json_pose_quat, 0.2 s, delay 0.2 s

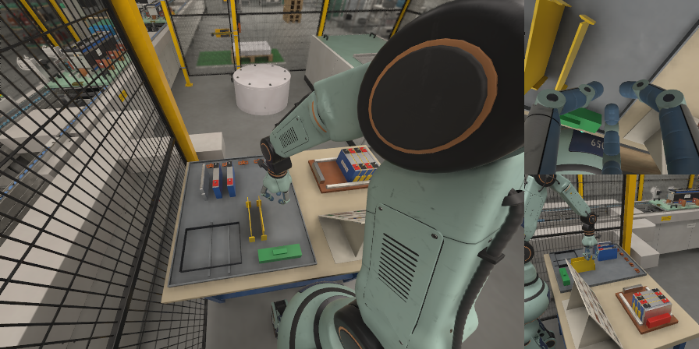R 384 96 145, 0 -6 -100, 0 -100 6, 22, tips 0 -19 147, 17 9 146, -16 10 146. Base. Camera 44 199 705, 63 -9 -77, -14 -99 0
{"arm": {"position": [0.384, 0.096, 0.145], "rotation": [0.028, 1.000, -0.001, 0.001], "gripper": 0.022, "thumb": [0.000, -0.019, 0.147], "index": [0.017, 0.009, 0.146], "middle": [-0.016, 0.010, 0.146]}, "base": [0.000, 0.000, 0.000]}

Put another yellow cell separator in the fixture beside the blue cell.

{"arm": {"position": [0.357, 0.154, 0.129], "rotation": [0.005, 1.000, -0.001, 0.000], "thumb": [0.000, -0.020, 0.147], "middle": [-0.016, 0.010, 0.147]}}
